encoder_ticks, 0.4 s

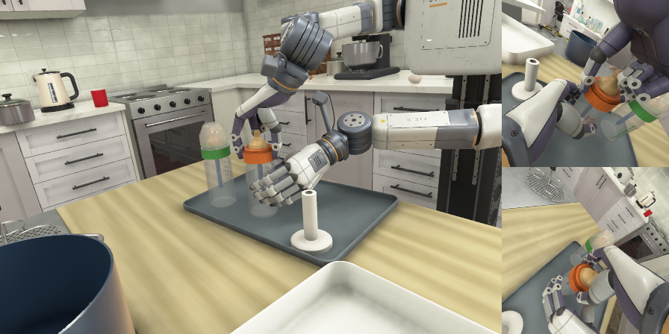R joints 84 8 -90 55 -128 102 -65, 690 -128 140, 1 0 -100, 34 -94 0, 56, tips 10 12 124, 24 82 125, 7 83 125, -10 42 57, -22 41 52. L joints 46 4 -69 71 -18 -45 144, 688 -128 75, 50 -75 -44, -84 -55 -1, 55, tips 14 -13 124, 21 -81 125, 4 -84 126, -13 -81 122, -27 -79 109. Torso joints 696. Camera 1091 370 337, -57 -75 -33, -77 63 -10
3001,2143,1025,2677,591,3210,1306,56,10,12,124,24,82,125,7,83,125,-10,42,57,-22,41,52,2577,2097,1268,2854,1841,1535,3684,55,14,-13,124,21,-81,125,4,-84,126,-13,-81,122,-27,-79,109,696

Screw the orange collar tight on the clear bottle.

3001,2141,1024,2673,591,3208,1303,43,10,10,124,25,83,125,7,84,125,-10,42,57,-21,41,52,2576,2094,1269,2850,1837,1531,3688,40,18,-45,117,20,-63,122,4,-73,124,-12,-77,122,-27,-79,109,696
